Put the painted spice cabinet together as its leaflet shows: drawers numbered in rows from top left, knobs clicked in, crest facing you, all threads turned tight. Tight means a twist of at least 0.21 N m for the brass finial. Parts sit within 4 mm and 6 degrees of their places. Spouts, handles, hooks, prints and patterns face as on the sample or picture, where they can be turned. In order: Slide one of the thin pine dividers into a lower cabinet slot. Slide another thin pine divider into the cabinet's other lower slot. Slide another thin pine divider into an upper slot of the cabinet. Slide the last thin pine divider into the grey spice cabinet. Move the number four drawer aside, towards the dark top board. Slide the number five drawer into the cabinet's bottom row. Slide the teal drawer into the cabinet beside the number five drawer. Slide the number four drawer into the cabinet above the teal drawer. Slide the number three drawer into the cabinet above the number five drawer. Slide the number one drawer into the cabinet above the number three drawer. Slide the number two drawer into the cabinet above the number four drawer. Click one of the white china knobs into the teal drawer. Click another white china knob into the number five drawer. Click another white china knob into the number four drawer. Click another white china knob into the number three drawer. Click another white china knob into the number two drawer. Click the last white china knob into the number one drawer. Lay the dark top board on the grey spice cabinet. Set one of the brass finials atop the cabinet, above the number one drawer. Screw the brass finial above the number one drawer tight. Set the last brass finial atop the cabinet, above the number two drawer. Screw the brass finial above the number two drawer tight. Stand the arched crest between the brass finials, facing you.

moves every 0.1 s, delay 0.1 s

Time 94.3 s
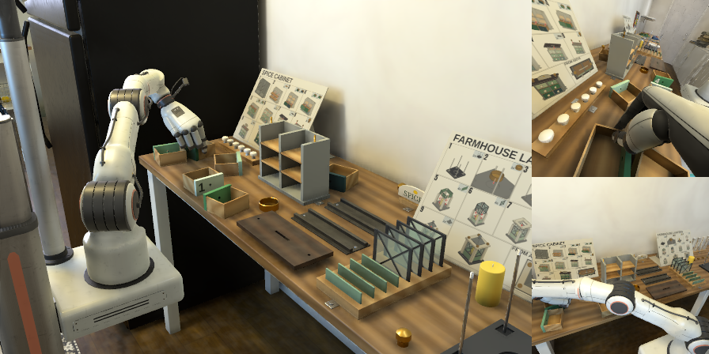C523 R440664703528594519556500417000t521557676i524575679m509562597r486557587l470557578e402599612

Rm500500496r500501496l500501497
R500496499m500500496r500501496l500501497
R500486499
R501475496t506536484m500501497r499502498l500501498
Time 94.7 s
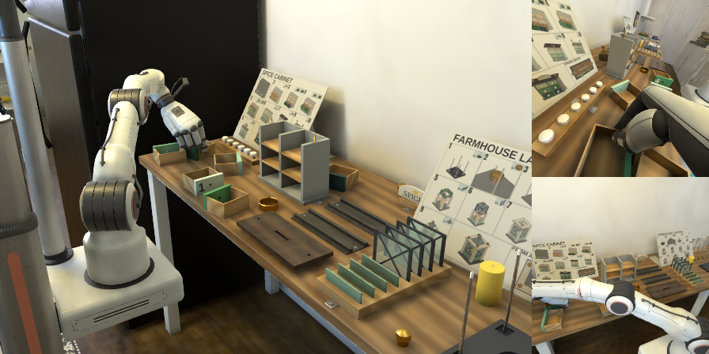C523 R440664703528594519556500417000t521557676i524574679m509562592r486558582l470558574e402600612

R505469485
R510469472499501501500m500502498r500502498
R515470461499502501500
R518475456499503501500
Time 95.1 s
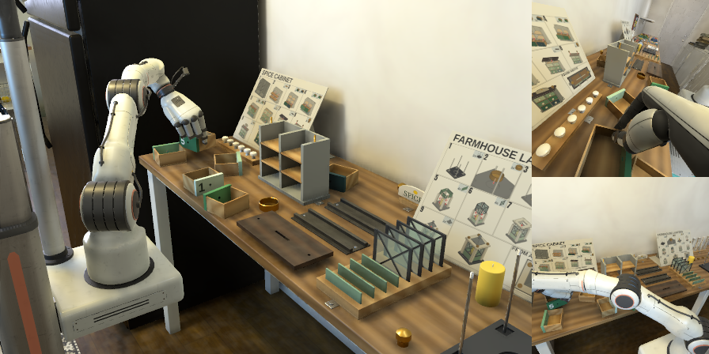C523 R441654700528594519556500417000t521556676i524574679m509563590r486559580l469559573e403589607

R521480454499503501500
R524485453498503501500
R526490453498503501500
R528494453498503501500
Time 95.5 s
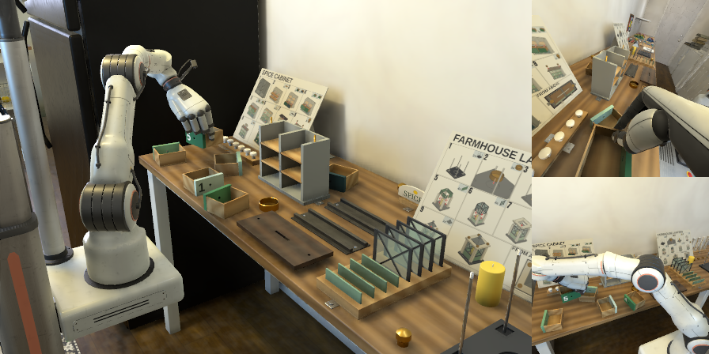C523 R451644679527595518553501415000t521556676i524574679m509564589r486560580l469559572e407570590

R529496453498503501500
R530498455498503500500
R531500455498503500500
R531501455498503501500
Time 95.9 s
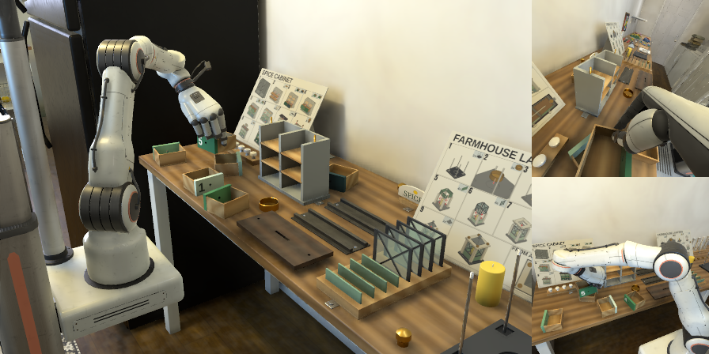C523 R463642659526595516550500414000t521556676i524574679m509564589r486560580l469559572e411560575

R531501454498503501500
R530502455498503501500
R529505456498503501500t507536483i507464482r499501499
R528510456497504501500
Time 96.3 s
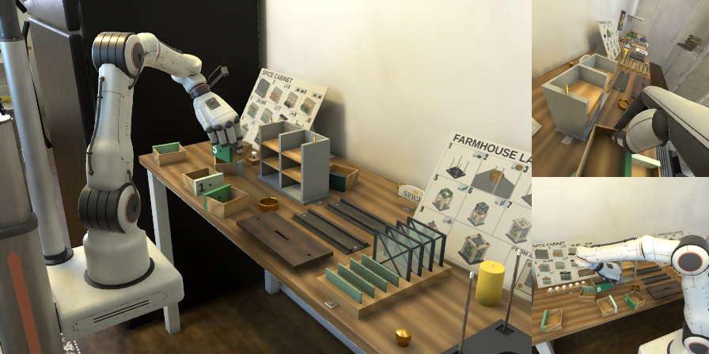C523 R476643639525596513547500412000t521556676i524574679m509564589r486560580l469559572e413554562

R523520460497504501500
R518529467497505501500
R513530479498505501500
R510526489498504501500
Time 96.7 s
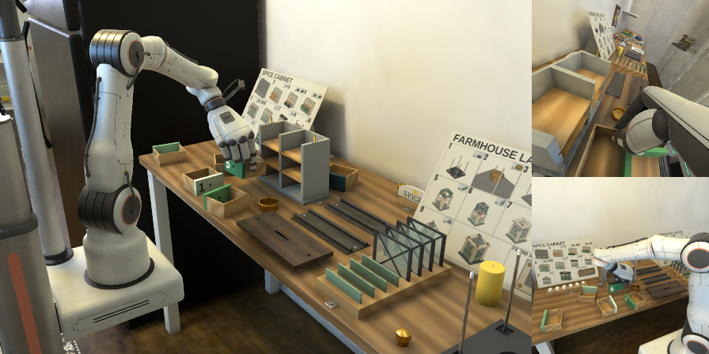C523 R486652622523597509542498409000t521557676i523574678m509564589r485561579l469559572e415553556

R509514498
R508505502
R505499502
hold
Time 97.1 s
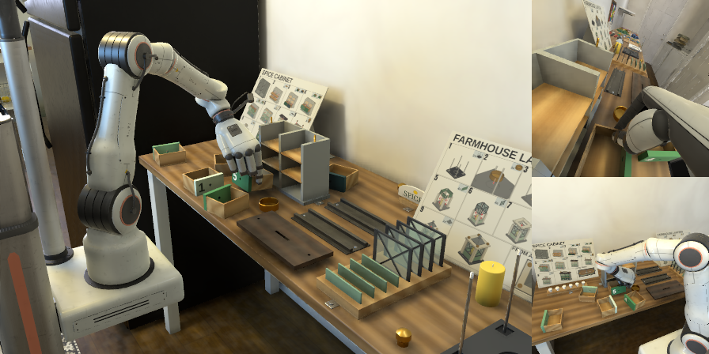C523 R491659621523597506539497408000t521557676i523574678m509564589r485561579l469559572e418554561

hold
hold
R501500499501500499500
R503501500502500499500
R503502500502500499500
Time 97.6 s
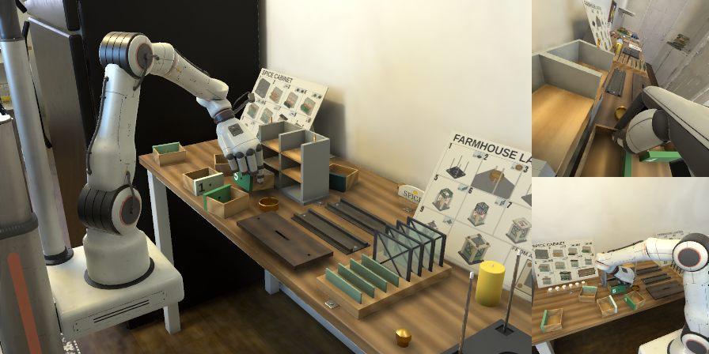C523 R491659621523597507539497408000t521557676i523574678m509564589r485561579l469559572e418554561

R503502500502500499500
R503501500
R504500501501500499500
R505500502
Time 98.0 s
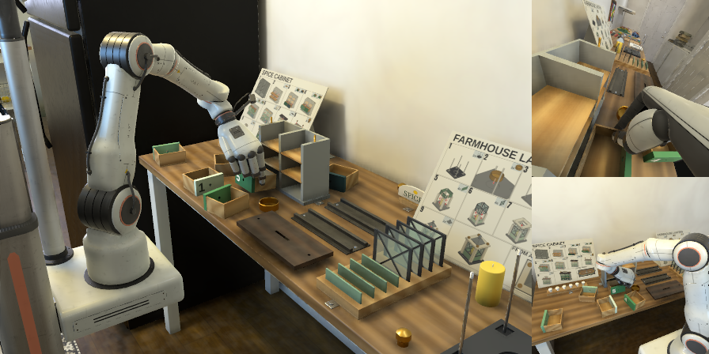C523 R493660621525597509539498408000t521557676i523574678m509564589r485561579l469559572e418555561

R505500502
R505499502
R504499502501500500500
Rt508536484
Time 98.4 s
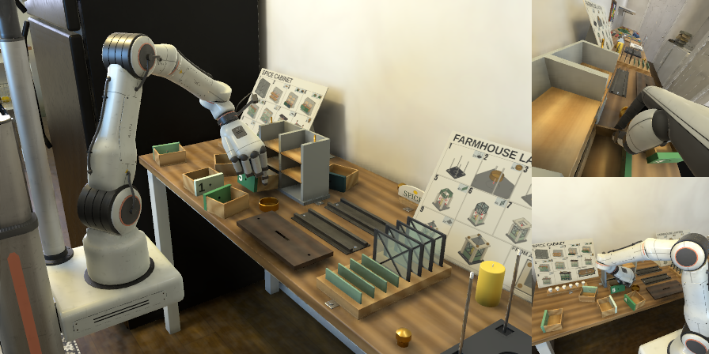C523 R495661622525596509539498408000t520557676i523575679m509564589r485561579l469559572e419555562

R503500501
hold
hold
R500500499
R496500497
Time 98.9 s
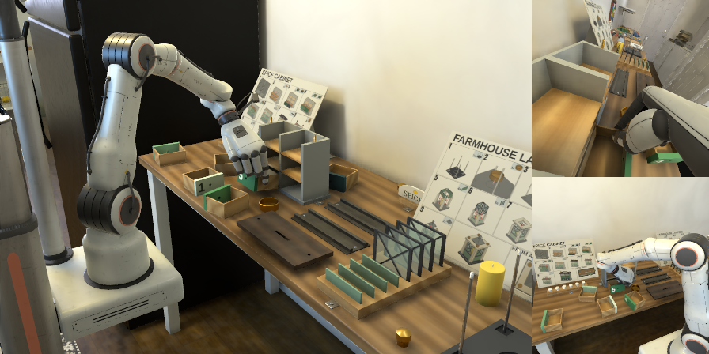C523 R495660623525596509538499408000t520557676i523575679m509564589r485561579l469559572e420555562

R493500495
R493499494
R495499496
hold
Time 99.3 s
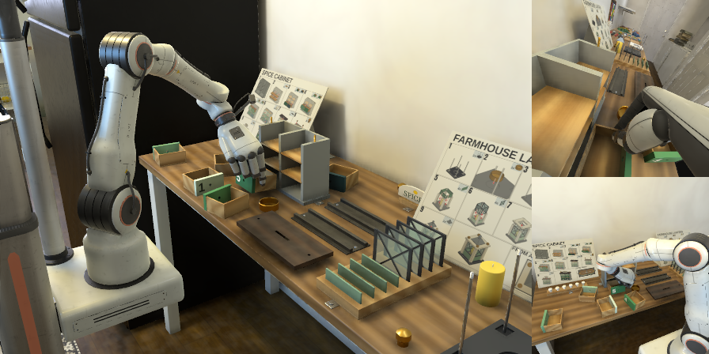C523 R493661621525596510539499408000t521557676i523574679m509564589r485561579l469559572e418554560

hold
hold
R502499499502501497500t509536484
R503499500504501495500
R504499502503500496500
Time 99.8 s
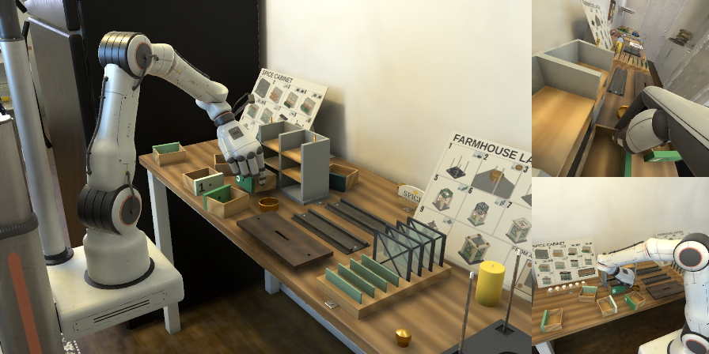C523 R492661621526596510539499408000t521557676i523574678m509564589r485561579l469559572e418554560

R505499502
R505500503
R505499502
R503499501
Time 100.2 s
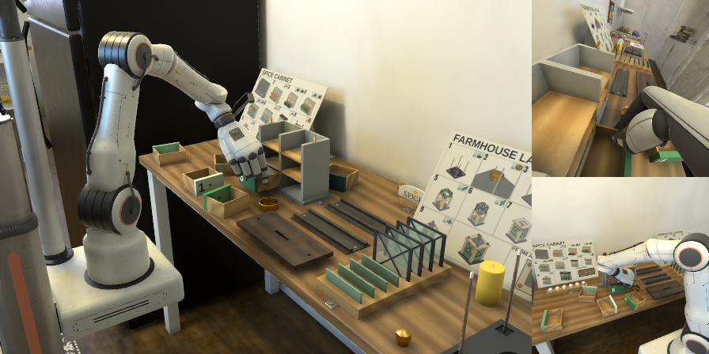C523 R495661623531594513538500408000t521557676i523574678m509564589r485561579l469559572e418554560

hold
R500499499
hold
R500499499
R503500501501500499500
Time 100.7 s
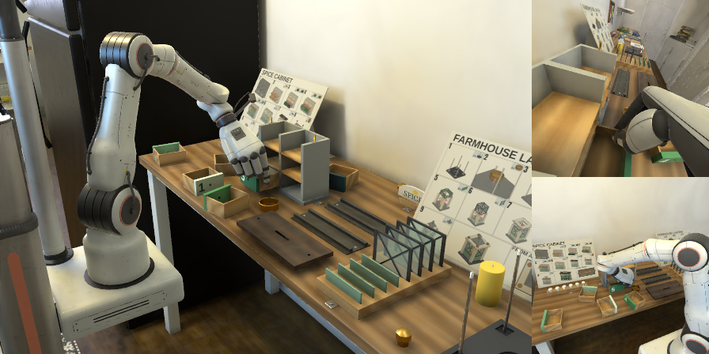C523 R496661623531594513538500408000t521556676i523574678m509564589r485561579l469559572e418555561

R506500503501499498500
R510500505501499498500
R512500507
R513500508
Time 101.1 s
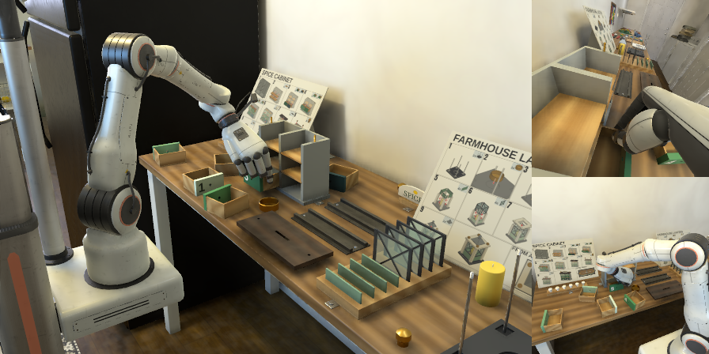C523 R499661625533594514539500408000t521557676i523574678m509564589r485561579l469559572e419555562

R513500507
R508499504
hold
hold
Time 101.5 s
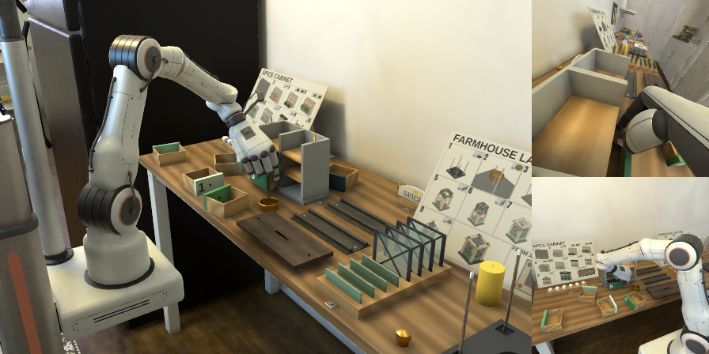C523 R504661628532594514539500408000t521556676i523574678m509564589r485561579l469559572e422557566

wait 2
Rt504519494i503481493
Rt499500500i500499500
Rt500499500i500501500
Rt501499499i500501499
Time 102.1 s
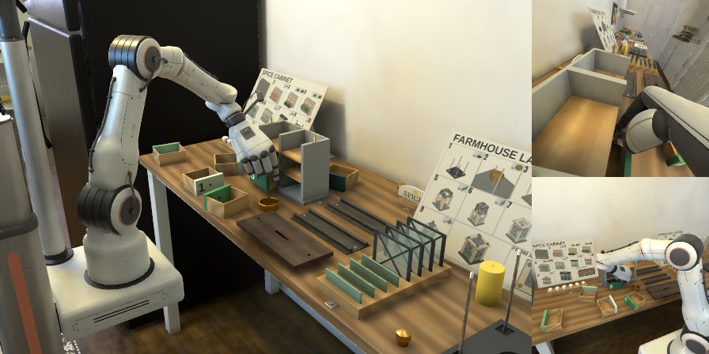C523 R503661628533593514539500408000t520555677i523575679m509564589r485561579l469559572e422557566

Rt501499499i500502499
Rt501498500i500503500
Rt501492500i499510500m500497504r500498505l501497503
Rt501487500i498515499m500499505l501496505
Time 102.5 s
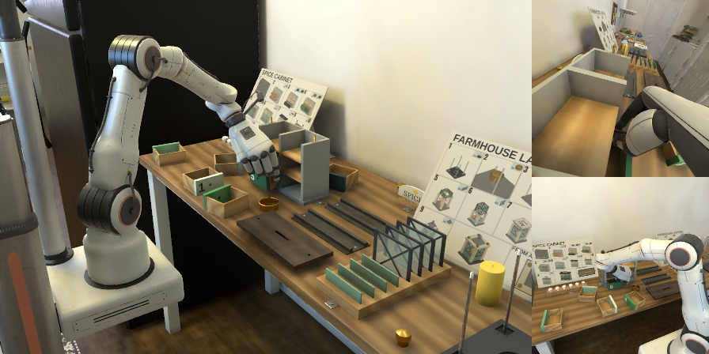C523 R503661628533594514539500408000t521553676i523578678m509564589r485561579l469559572e422557566

Rt500484500i498517499m500499511r501496506l501497506
Rt500491500i499511500m500501507r500499508
Rm500500504r500499506l500501505
Rm500500503r500501505l500501504
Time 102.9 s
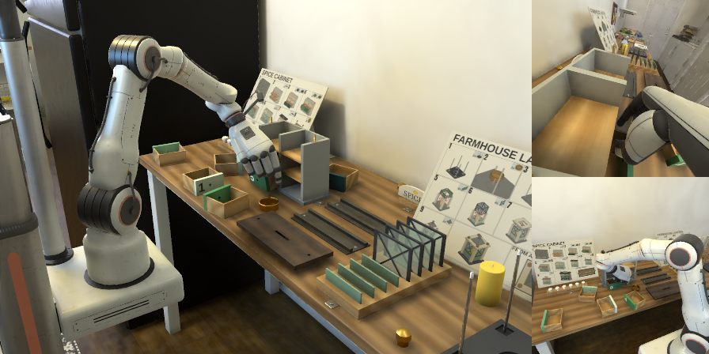C523 R503661628533594514539500408020t521537676i522595678m509562599r486557587l469555579e422557566

R500493499r500500503l501500505
R500482499m500500503r500500503l501500502
R495477495m499500503l501499502
R485482489m499500503
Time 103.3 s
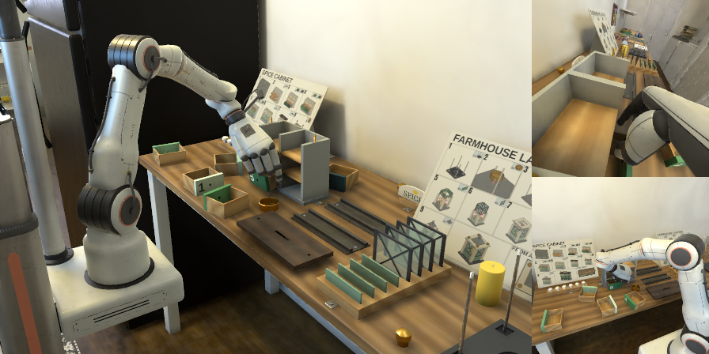C523 R503658628533593514539500408021t521537676i522597678m509562602r486557593l470556584e421556564

R476491484m500500503
R472498481
R477509486
R488523496500500501500
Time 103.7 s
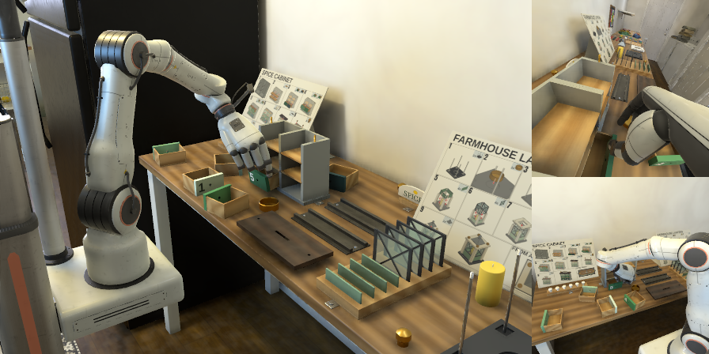C523 R494653622533593514539500408021t521537676i522597678m509562605r486557594l470555585e416553556

R494527508501499502500
R493518517502498503500
R495508518502498503500
R505502514502499502500
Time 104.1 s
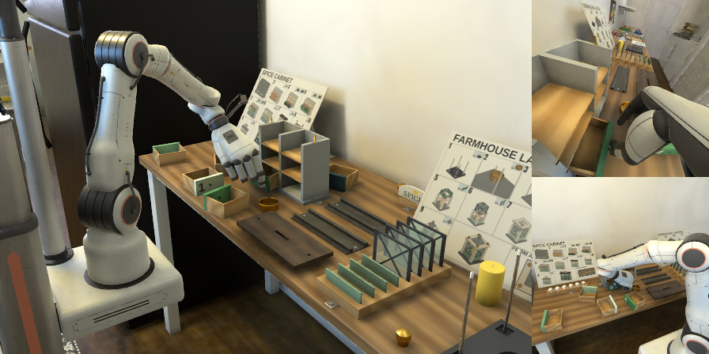C523 R490663625531594516540503409021t521537676i522597678m509562605r486557594l470555585e416554560

R513501510
R515500509
R514499508
R514499507
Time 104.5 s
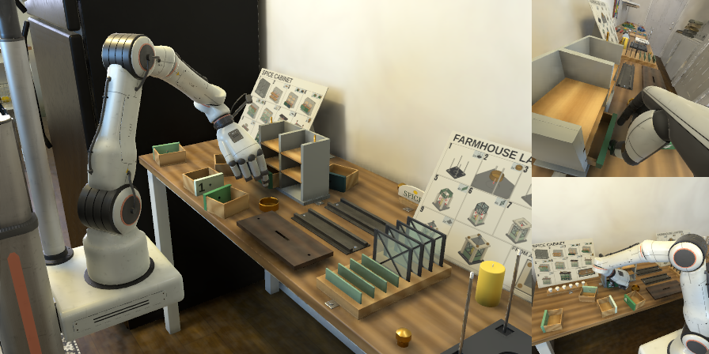C523 R494664631529594518541505409021t521537676i522597678m509562605r486557594l470555585e419556564

R513499506
R510499505t500499501
R507499504
Rt507498501
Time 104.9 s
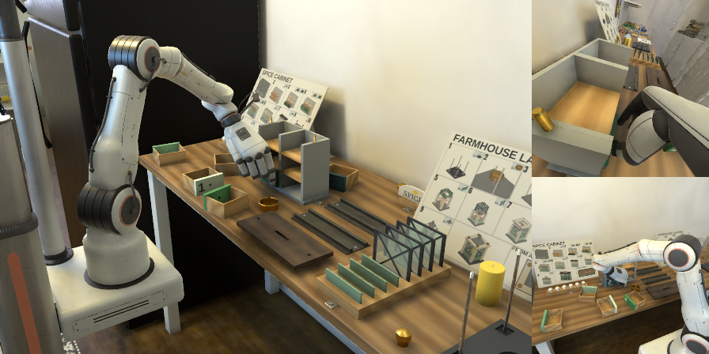C523 R499664634528594518541505409019t516539676i522597678m509562605r486557594l470555585e421558567

Rt510497501
Rt511496501
Rt512496502i499499500
R502500501t514495502
R501500503t515495502i500499500
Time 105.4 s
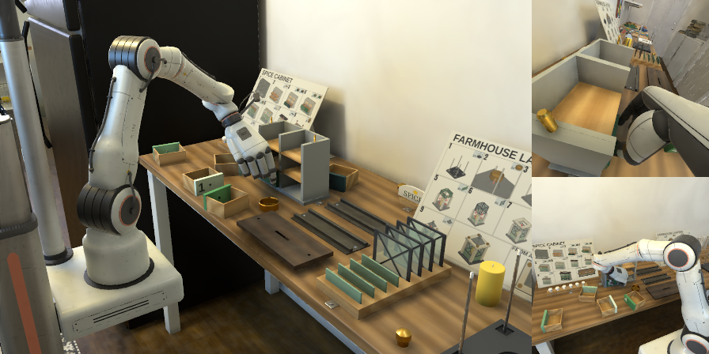C523 R499664634528594518542505409019t515539676i522597678m509562605r486557594l470555585e422558567

R501500503t515495502
Rt516493502
Rt516492502
R505499501t517491501
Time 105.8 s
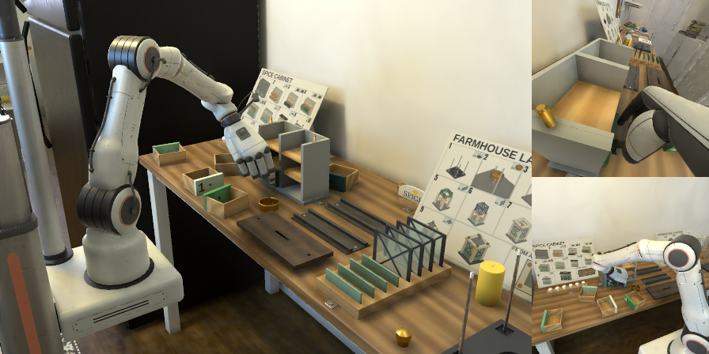C523 R498664634528594518542505409018t517540676i522597678m509562605r486557594l470555585e421558567

R506499501t517491501
R506499502t518491501
Rt519492502
Rt520492502
Rt521492502
R505499503
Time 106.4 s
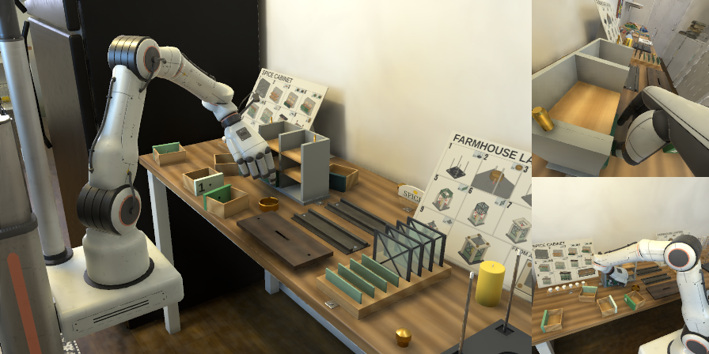C523 R498664633528594518542505410020t518538676i522597678m509562605r486557594l470555585e421558567

R505499501t522492501
R506499501
Rt522493501
hold
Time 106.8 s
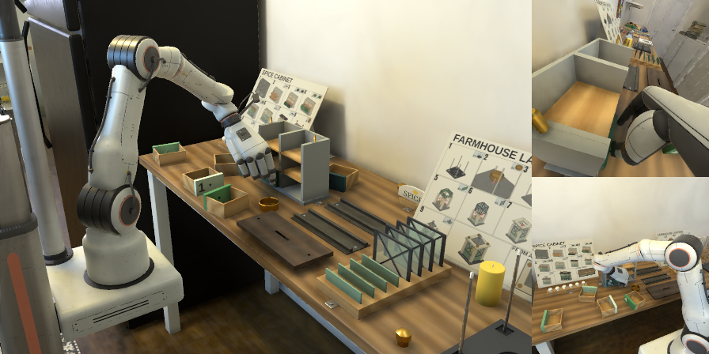C523 R498664633528594518543505410022t519536677i522597678m509562605r486557594l470555585e421557567

R505499505t523495500
R505499506
R505499506t524495500
hold
hold
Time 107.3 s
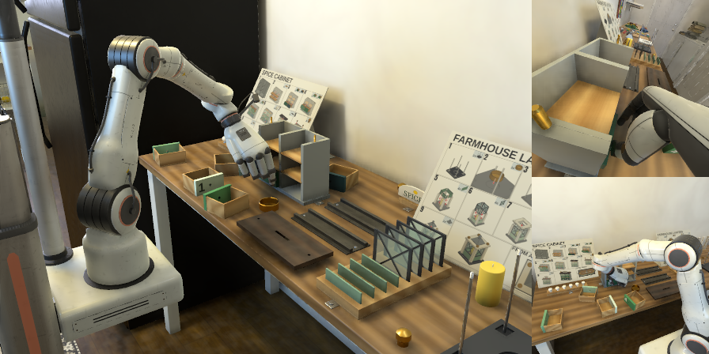C523 R498664633527595518543504410021t519537676i522597678m509562605r486557594l470555585e421557567

R505498505t524493501
R504498506
R504498506
R505498505
R507498504t522490502
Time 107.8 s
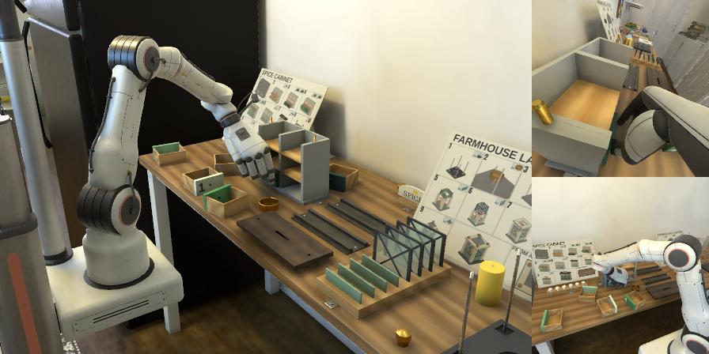C523 R497664634527595517543504410019t521539676i522597678m509562605r486557594l470555585e421558567

R508498503
R508498503t522490502
Rt522490501
hold
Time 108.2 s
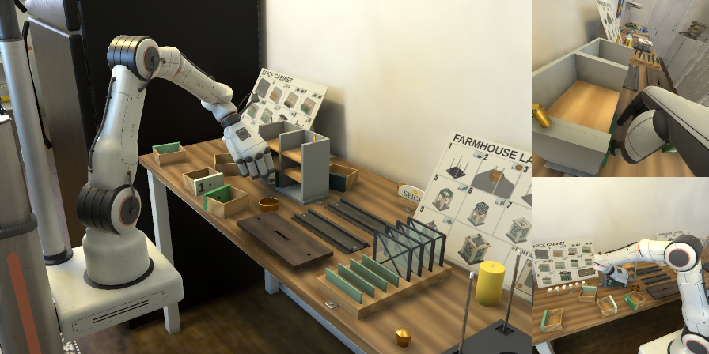C523 R498664633527595518543504410020t520538677i522597678m509562605r486557594l470555585e421557567

Rt522490501
Rt521490501
R505499502
R503499499
R504499497t520491501
R505498495
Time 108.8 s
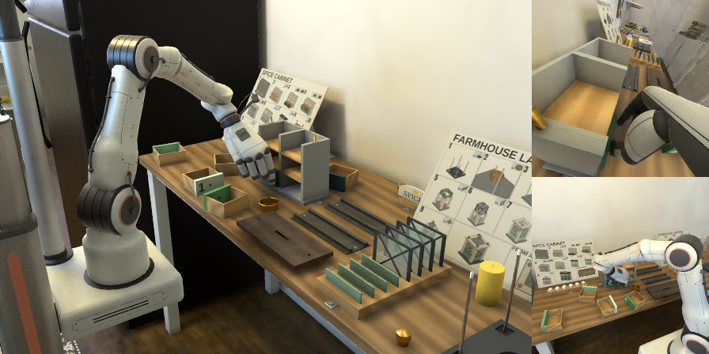C523 R498664633527595518543504410022t521536677i522597678m509562605r486557594l470555585e421557566

R508498493t517495500
R507500490t506501500
R508499489t505506499
R509499489t504508499
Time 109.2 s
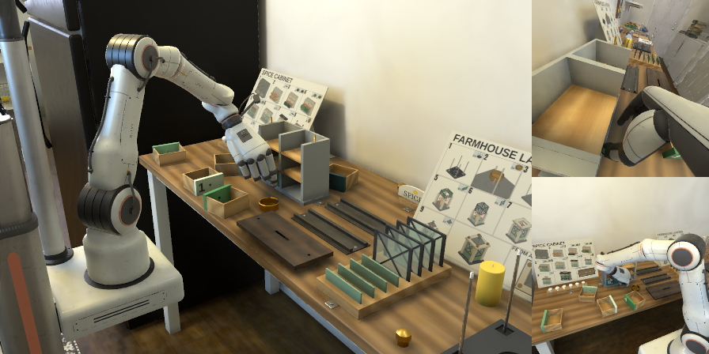C523 R500664630528594518542505410032t531526678i522597678m509562605r486557594l470555585e421556564

R509499492t502509499
R508499496t501508499
R507499499t499508499
R506499501t498507499
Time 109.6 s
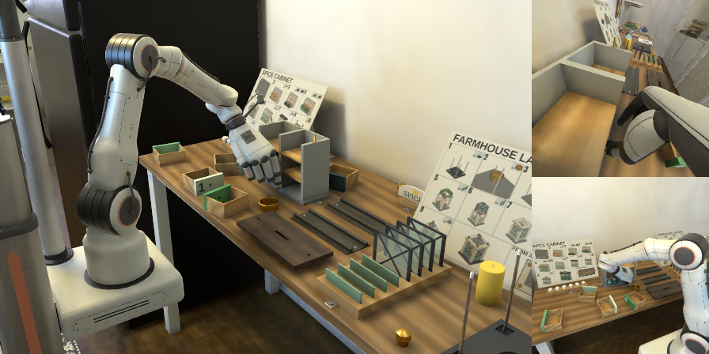C523 R502664627528594518542505409026t529532678i522597678m509562605r486557594l470555585e421556563

Rt499506499
R502500500t500504499
hold
Rt501501499
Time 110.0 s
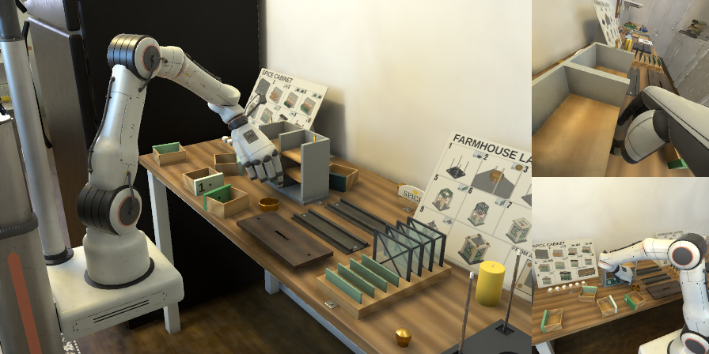C523 R504664627529594518542505409019t523539677i522597678m509562605r486557594l470555585e422556564

R499499497t501497500i500502500
R491497492t500490500i500508500
R482491489500500500500t500482500i500513500
R480475492499498501500t499481500i500516500
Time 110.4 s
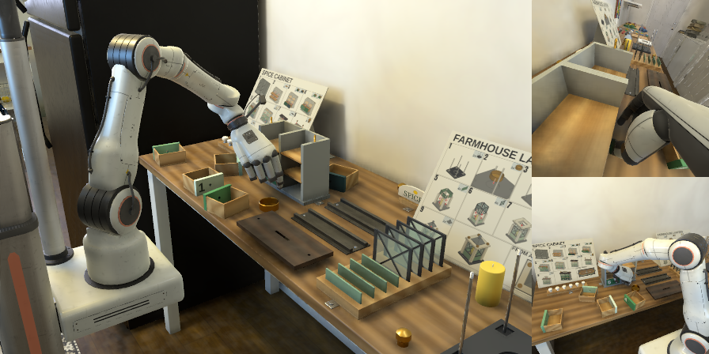C523 R503663626529594518541505409023t523536676i522599678m509562606r486557594l470555585e421556562

R484459499497497502500t499482501i500517500
R487451503497496503500t499483501i500517500
R489448504497496504500t499483500i499517500
R489448504497496503500t500488500i500512500
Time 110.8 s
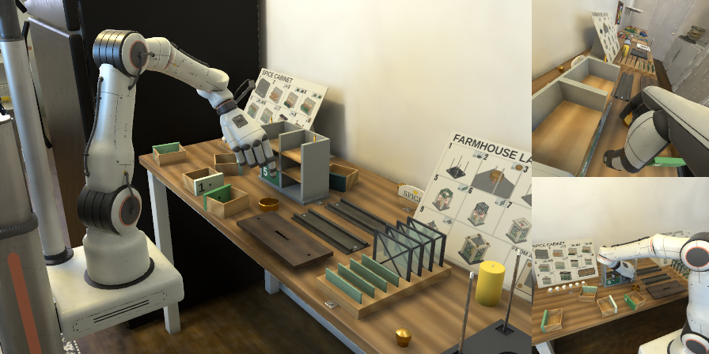C523 R495649625526595517545503411058t522512677i522621678m509562606r486557594l470555585e416552555

R489448505497496503500
R490449504497496503500
R492447504497496503500
R498448505496496503500
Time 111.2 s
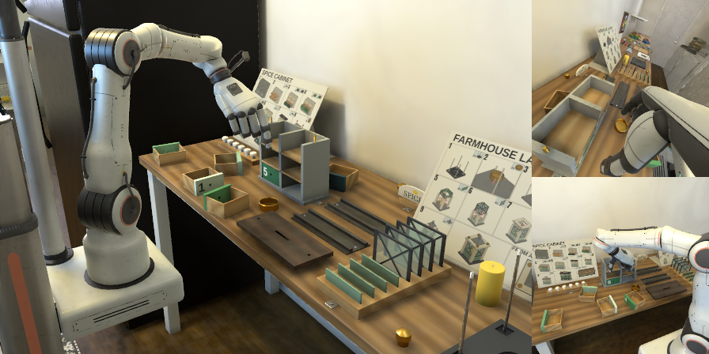C523 R490627627521597514550502414076t522500677i522633678m509562606r486557594l470555585e413551551

R508451506496495504500
R525461506496494505500
R540473505496494504500
R550488504496495503500
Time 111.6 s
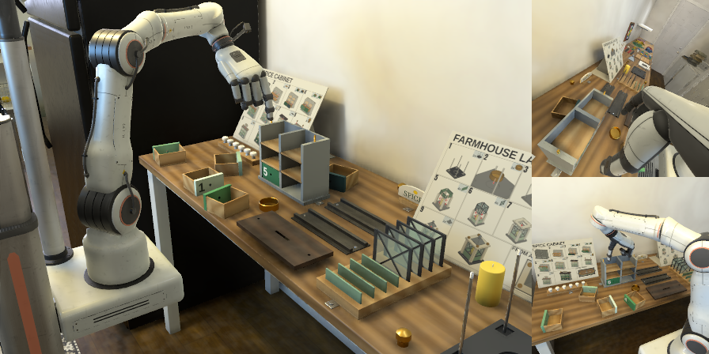C523 R493606630514599510556501417076t522500677i522633678m509562606r486557594l470555585e416552555

R553498503497495503500
R554504502498495502500
R554505501498496502500
R553506501498496501500
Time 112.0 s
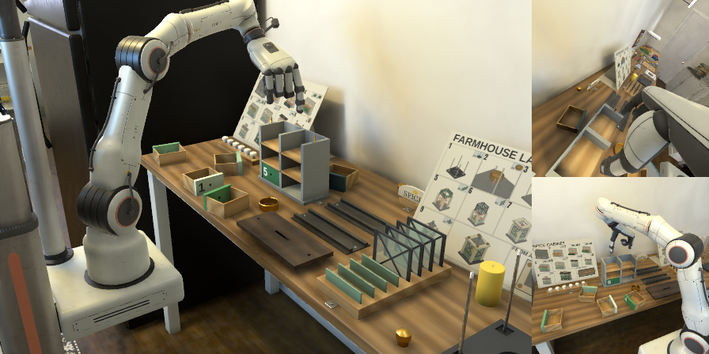C523 R515604631507600506562500422076t522500677i522633678m509562606r486557594l470555585e428559566

R554508502498496501500
R551512503498496501500
R549516503498496502500
R543524505498496501500
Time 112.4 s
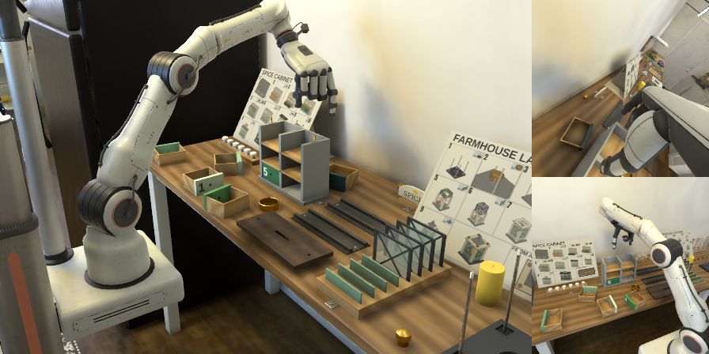C523 R537608632502600502567500426076t522500677i522633678m509562606r486557594l470555585e443571577

R539532506497496501500
R529540508497496502500
R520547509498496502500
R510548510499496501500
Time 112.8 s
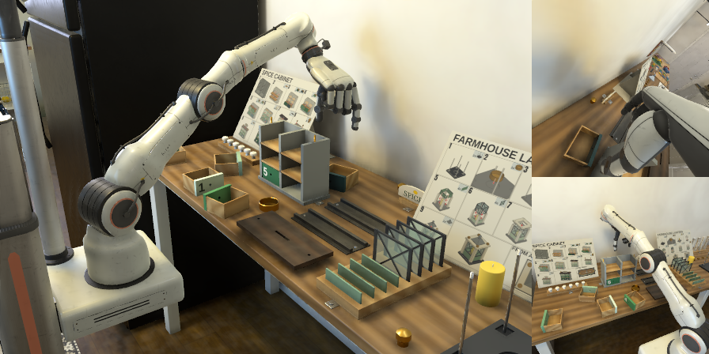C523 R553622634498600497571500430076t522500677i522633678m509562606r486557594l470555585e457590586

R505549509499496501500
R503550509499496501500
R502550509499497501500
R501533506499498501500
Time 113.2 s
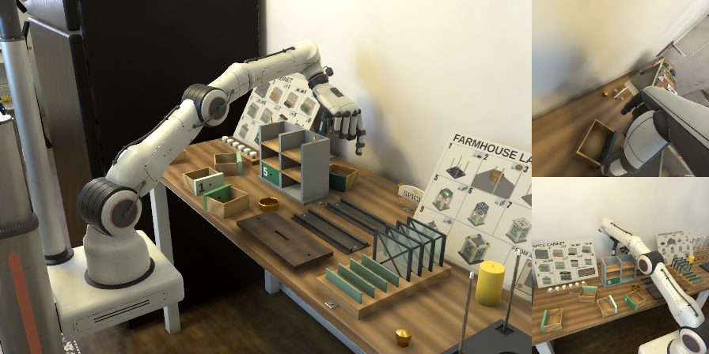C523 R556641638495600495575500434076t522500677i522633678m509562606r486557594l470555585e458593587

R500510502
hold
R499499499
R499501499
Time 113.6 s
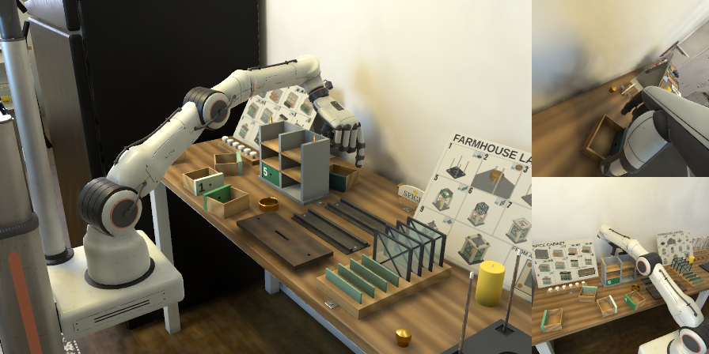C523 R556652640494600493576500435076t522500677i522633678m509562606r486557594l470555585e459595588

R499507499
R499514499
R499517499
R499514499
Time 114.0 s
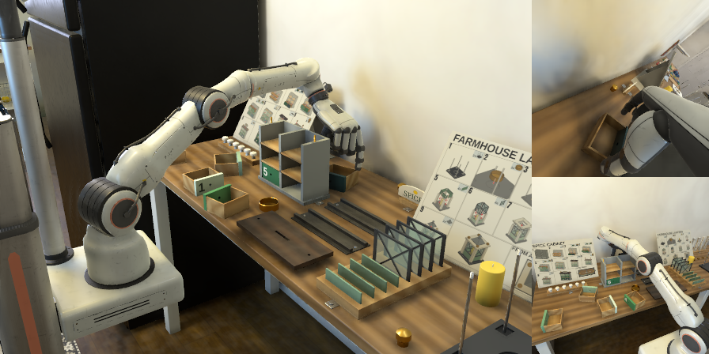C523 R556655640494600493576500436076t522500677i522633678m509562606r486557594l470555585e458594588

R499511498500499499500
R499510498
R499510499501500500500
R500510499
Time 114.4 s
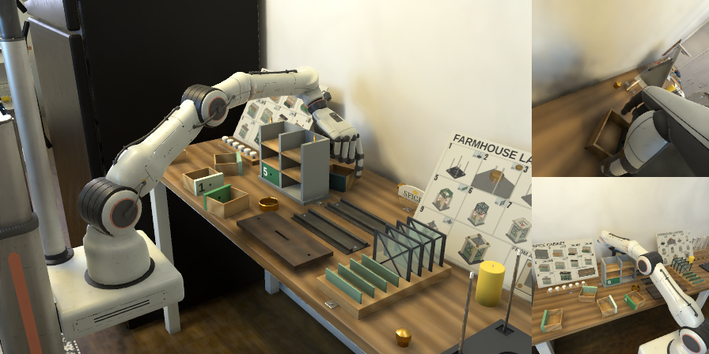C523 R556661640495600493577499436076t522500677i522633678m509562606r486557594l470555585e458593588

R500506499
hold
hold
hold
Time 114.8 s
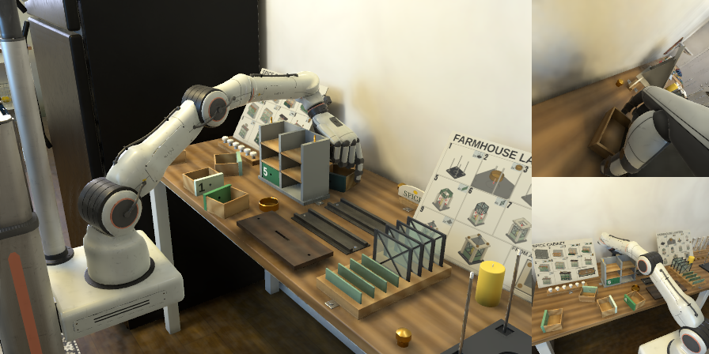C523 R556664640494600493577500436076t522500677i522633678m509562606r486557594l470555585e458593588

Ri500499500
Rt500506500i500493500
Rt500510500i500489500
Rt500510500i500489500
Rt500501500i500499500
Rt500509500i500490500m500500497r500500497l500501498
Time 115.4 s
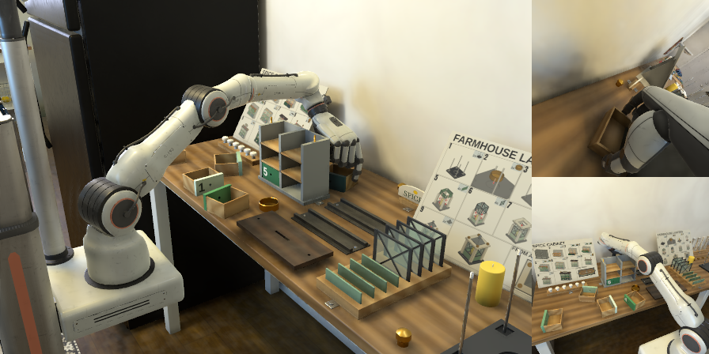C523 R556664640494600493577500436064t522507677i522624678m509562606r486557594l470555585e458593588

Rt500520500i501479500m500499495r500500496l501500496
Rt501527498i502473498r500500496l501501496
Rm500500495r500500496l501501496
Rt502529498i502472498m500500495r500500496l501501496
Rt501529498r500500496
